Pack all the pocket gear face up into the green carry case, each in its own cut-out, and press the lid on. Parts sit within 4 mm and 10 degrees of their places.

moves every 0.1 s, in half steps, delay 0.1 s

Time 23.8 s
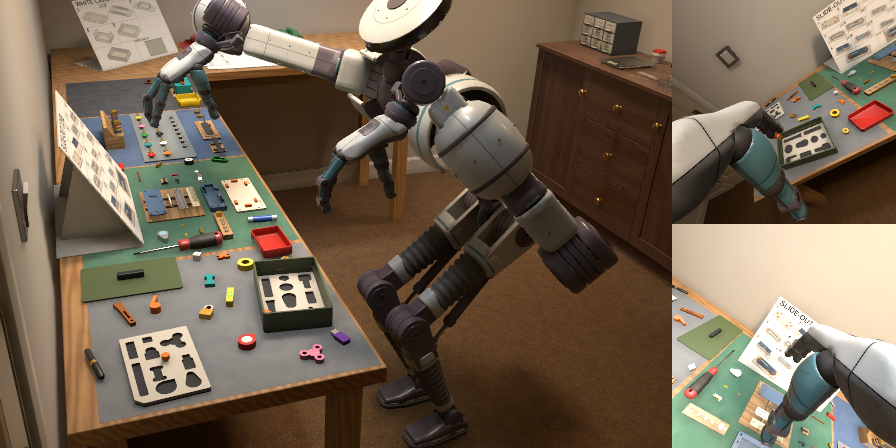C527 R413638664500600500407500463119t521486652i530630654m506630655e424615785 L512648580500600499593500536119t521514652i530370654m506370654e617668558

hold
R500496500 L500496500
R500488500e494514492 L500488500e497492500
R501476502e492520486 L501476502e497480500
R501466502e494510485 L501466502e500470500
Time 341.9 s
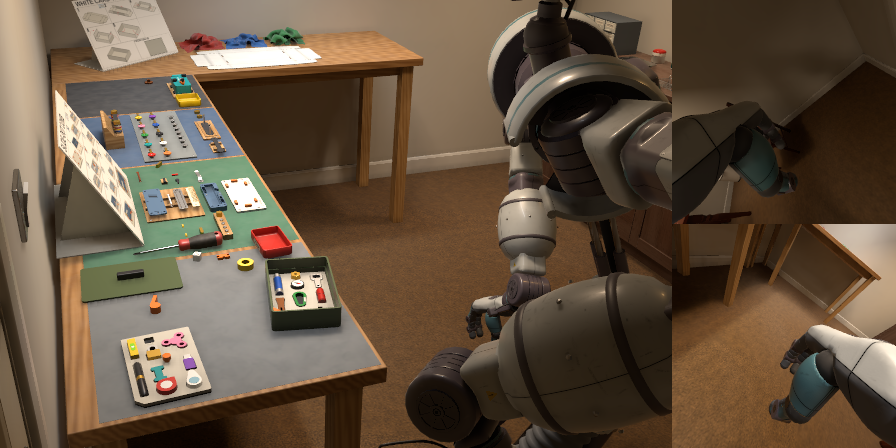C527 R605789650500600500461500592060t521518653i530598655m506598654e625651700 L556684389527595515451500587030t521477653i522408655m509446593e617565380

B493517506
B493515505
B494513505
B496511504
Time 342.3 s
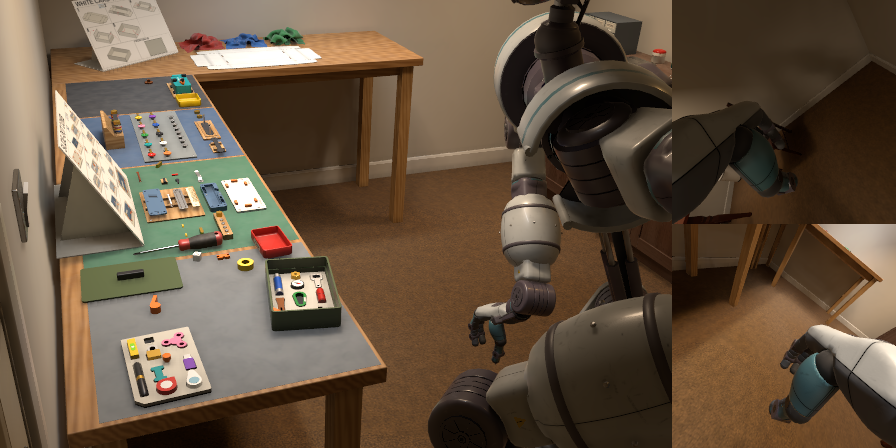C527 R605789643500600500460500592060t521518653i530598655m506598654e625651693 L561684381527595515450500587030t521477653i522408655m509446593e622565373

B497509503
B498506502
B498504501
hold
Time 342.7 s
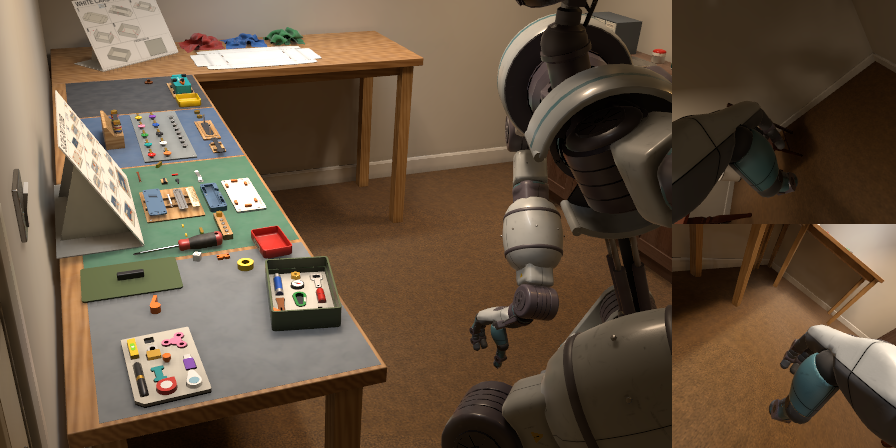C527 R605789639500600500459500591060t521518653i530598655m506598654e625651690 L563684377527595516449500586030t521477653i522408655m509446593e624565370

hold
hold
hold
hold
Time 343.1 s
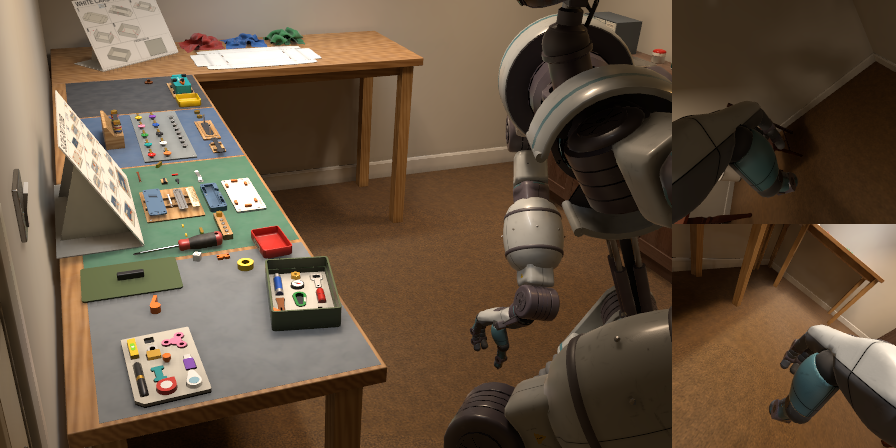C527 R605789639500600500459500591060t521518653i530598655m506598654e625651690 L563684377527595516449500586030t521477653i522408655m509446593e624565370

hold
L496500498500502500500t500499500i500501500
L472500488500508500500t500496500i501505500
L442500478500516503500t500495500i501506500
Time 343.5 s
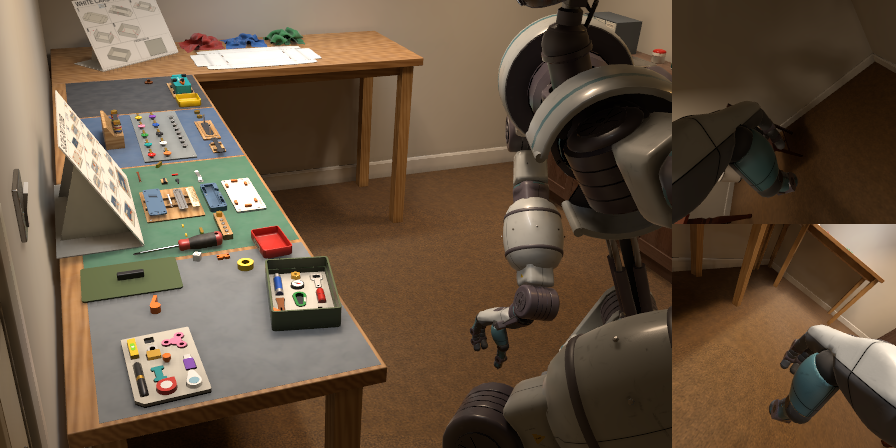C527 R606789639500600500459500591060t521518653i530598655m506598654e625651690 L561684376527595515451500587028t521476653i522409655m509446593e623566370

L412500478500526503500t500495500i501506500
L395500482498532504500t500496500i500505500e448534483
L382500487498538504500t500496500
L373498489498542507500t500499500i500501500
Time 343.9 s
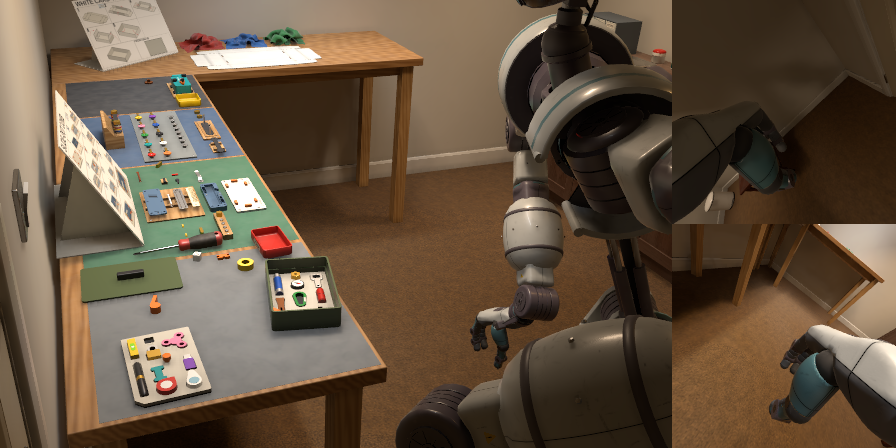C527 R605789639500600500459500591060t521518653i530598655m506598654e625651690 L544684372528596510468500595020t522471653i523415655m509446593e615570367

L369500497498546507500t500496499i501504499m500500499
L368500505498546507500t500499500i500501500m499500500
L368500520499546508500t500499500i500502500
L373500536500546507500t500496499i500504499m500500499
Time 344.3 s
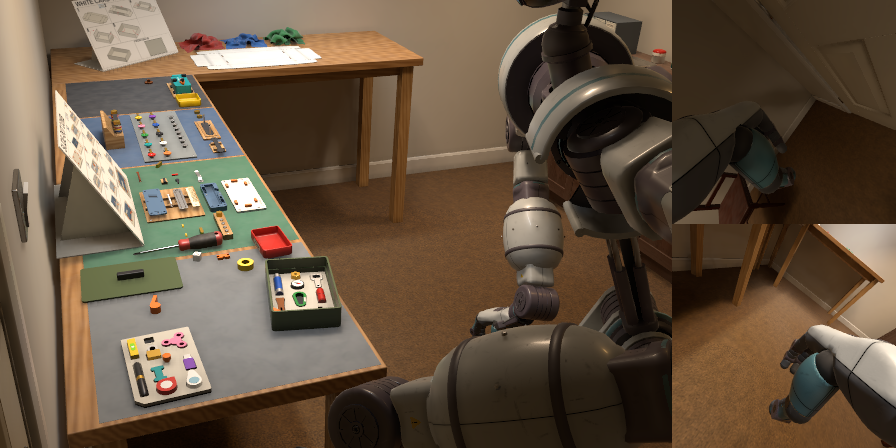C527 R605789639500600500459500591060t521518653i530598655m506598654e625651690 L513684372525597500503500600016t522468653i523417655m508446592e597579364

L384500558500544507500t500499500i500499500m500500501
L393500578500542507500
L408498597501538509500
L420498608501534509500
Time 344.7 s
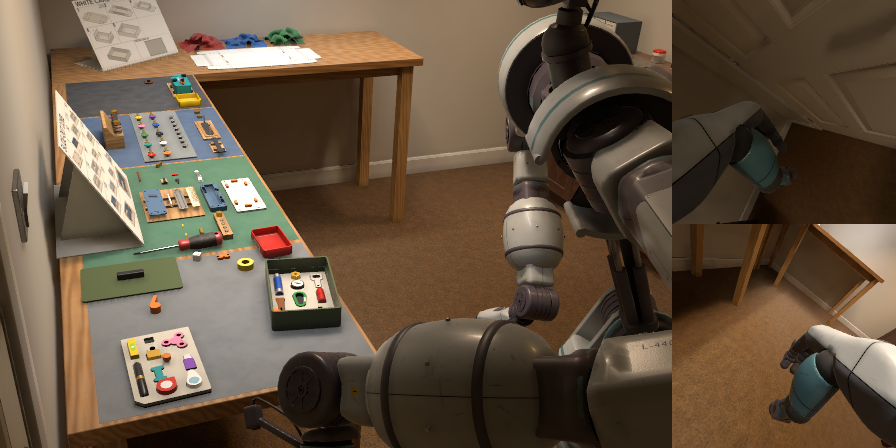C527 R605789639500600500459500591060t521518653i530598655m506598654e625651690 L491684387520598493532500595015t522467653i523417655m508446593e583588365

L433500616502530506500
L441502620504528505500
L446502623504526505500
L446500623502524506500e416542524
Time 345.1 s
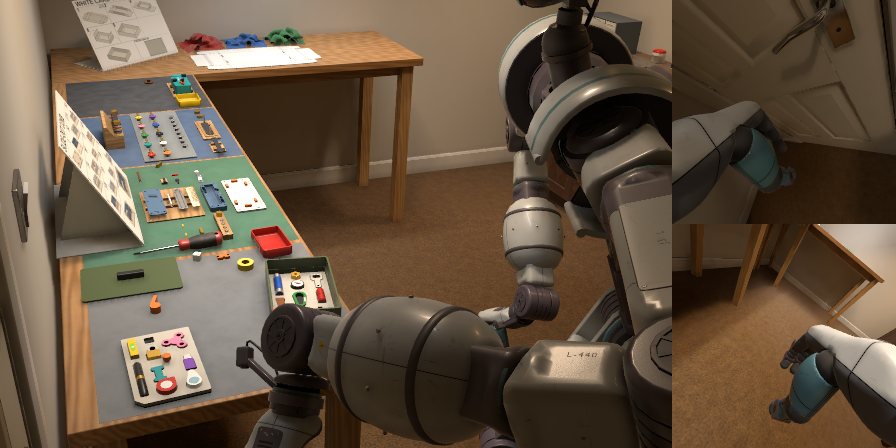C527 R605789639500600500459500591060t521518653i530598655m506598654e625651690 L478684411515598491551500586015t522467653i523417655m508446593e568598367

L446500623502524503500
L445498622502524503500
L450502621504524502500
L448500622504526505500
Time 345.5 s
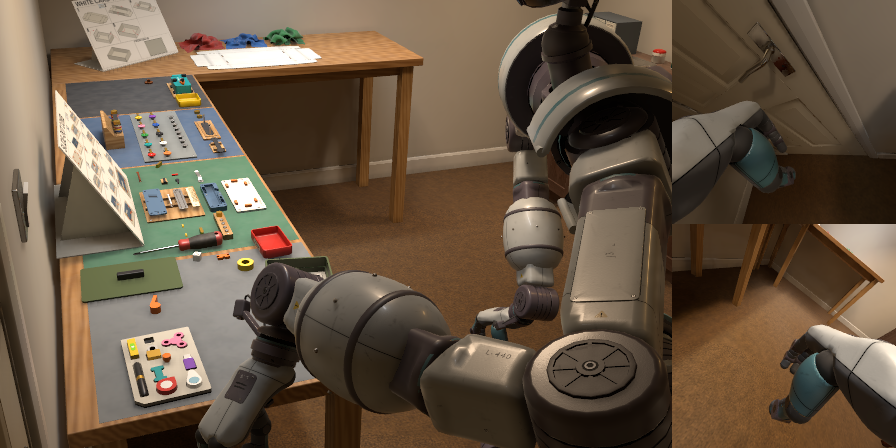C527 R605789639500600500459500591060t521518653i530598655m506598654e625651690 L467684437511599491565500576015t522467653i523417655m508446593e549607374

L447500621504526505500e414538548
L447500621504524502500e413534554
L445500622504524502500e414532558
L446498623505526504500e419530562
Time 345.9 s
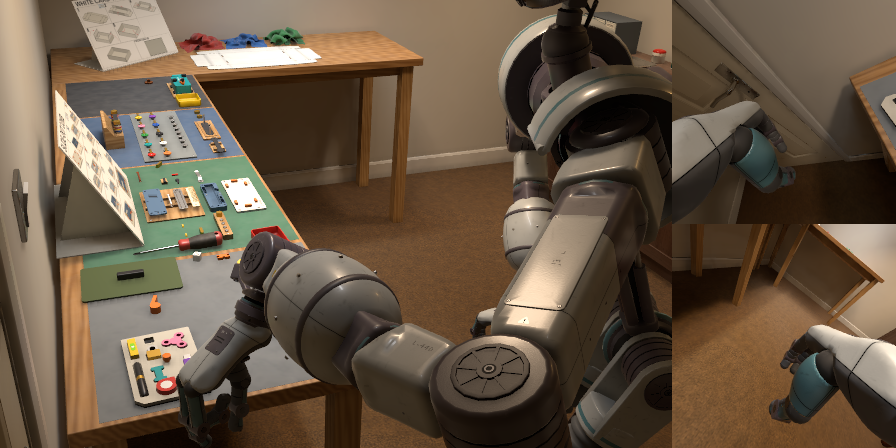C527 R605789639500600500459500591060t521518653i530598655m506598654e625652690 L457683458508599491576500565015t522467653i523417655m508446593e535613382

L448502622504526505500e423530564
L449498619504524505500e426526569
L449500619504524502500e429522572
L447500621504526502500e433520574
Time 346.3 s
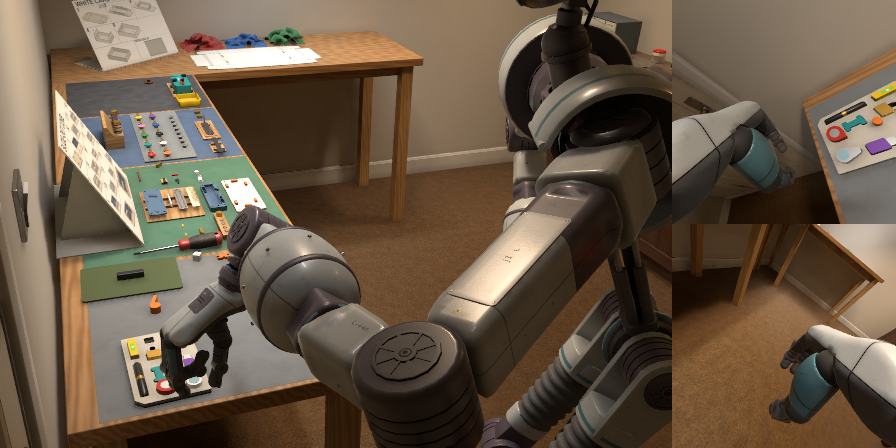C527 R605789639500600500459500591060t521518653i530598655m506598654e625651690 L445683487504600492587500549015t522467653i523417655m508446593e515620400

L447500621505526504500e437518576
L447500621505524504500e439516576
L449500619505524504500e443512579
L447500621506526501500e447510581
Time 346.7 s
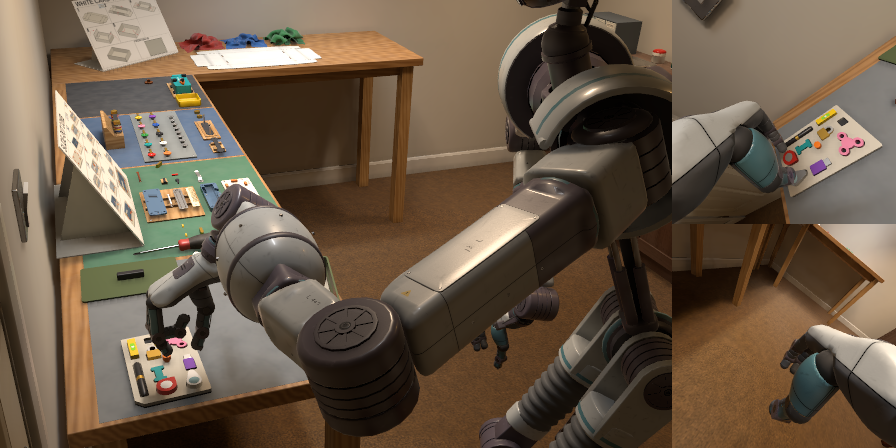C527 R606789639500600500459500591060t521518653i530598655m506598654e625651690 L434684512502600494595500532015t522467653i523417655m508446593e501623417

L446498619506526501500e451508583
L446500619507524502500e454508583
L447500618505524504500e458506585
L449500617505524504500e461504586
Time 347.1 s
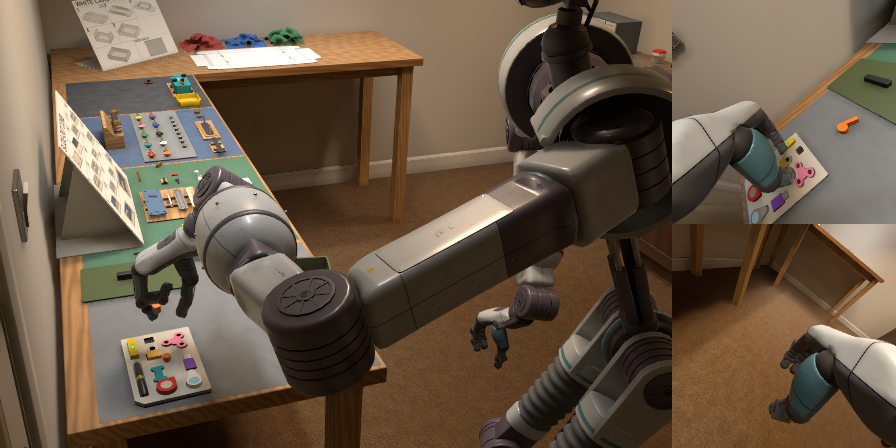C527 R606789639500600500459500591060t521518653i530598655m506598654e625651690 L422684537501600497599499515015t522467653i523417655m508446593e491624435

L453504606507522502500e469504580
L461514588506518501500e476508569
L470518561504510502500e485508551
L482522536e494512532
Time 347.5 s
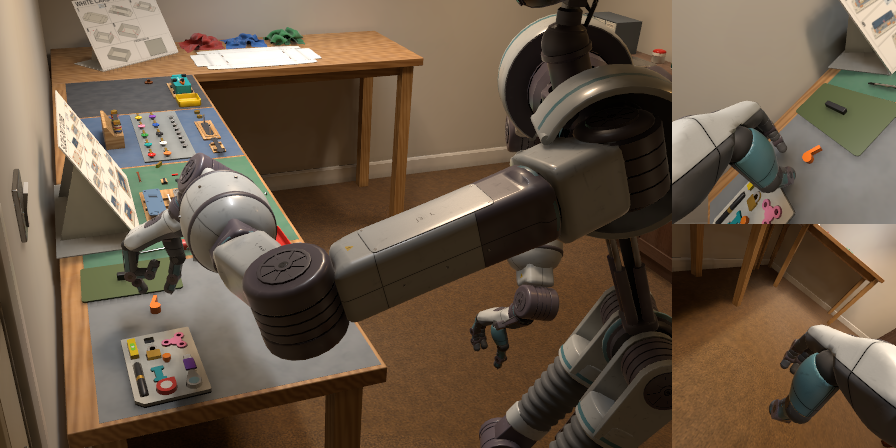C527 R605789639500600500459500591060t521518653i530598655m506598654e625651690 L415685555501600499600499503015t522467653i523417655m508446593e486625448

L491516514501502502500
L496508505
hold
hold
